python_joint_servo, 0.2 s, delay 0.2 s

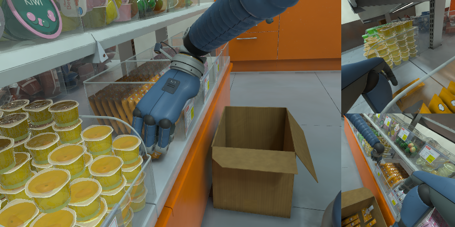R joints 144 50 -5 120 -66 2 -11, 547 -416 295, 0 0 -100, 82 58 0, 154, tips 26 -17 196, 37 167 198, 7 168 200, -22 168 194. L joints 58 5 89 54 29 88 -34, 776 120 31, 26 -5 -97, -19 -98 0, 28, tips 29 -37 177, 30 -112 180, 11 -70 119, -18 -65 106. Torso joints 138. Camera 500 713 395, 31 -87 -38, -95 -29 -9
right.servo_j([2.514, 0.864, -0.085, 2.097, -1.155, 0.038, -0.185])
right.gripper.move(0.154)
right.move_thumb(0.026, -0.017, 0.196)
right.move_index(0.037, 0.167, 0.198)
right.move_middle(0.007, 0.168, 0.200)
right.move_ring(-0.022, 0.168, 0.194)
left.servo_j([1.015, 0.082, 1.548, 0.946, 0.515, 1.539, -0.589])
left.gripper.move(0.028)
left.move_thumb(0.029, -0.037, 0.177)
left.move_index(0.030, -0.112, 0.180)
left.move_middle(0.011, -0.070, 0.119)
left.move_ring(-0.018, -0.065, 0.106)
torso.move(0.138)

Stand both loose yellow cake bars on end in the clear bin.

right.move_index(0.037, 0.167, 0.199)
left.servo_j([1.004, 0.068, 1.541, 0.910, 0.511, 1.515, -0.588])
left.move_thumb(0.030, -0.038, 0.177)
left.move_index(0.030, -0.113, 0.180)
